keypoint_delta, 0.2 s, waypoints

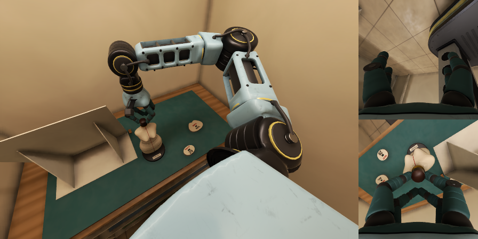R -140 355 305, 0 100 0, -100 0 -2, 18, tips 18 -17 130, 19 17 130, -19 5 126, -19 -5 127. L -109 974 -375, 39 90 -20, 8 19 98, 112, tips 19 66 131, 19 -66 131, -19 -66 131, -19 66 131. Base. Head -46 50. Camera 1479, 0 77 64, 100 0 0

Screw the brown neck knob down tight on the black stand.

R504500500485500494515500506t500518493i500475487m500485492r500514492 L500500500500500500500500500 B500500500 E501500
